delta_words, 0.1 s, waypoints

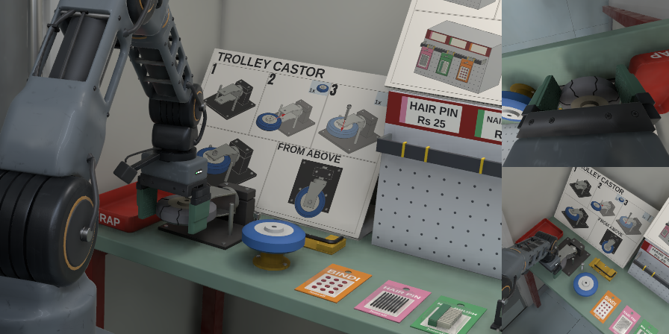R -97 471 1278, 0 100 1, -85 0 53, 91. Camera 1342, 2 28 96, 100 -6 0

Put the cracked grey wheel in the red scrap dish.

R left 52 up 2 away 20 ccw 1 close 20
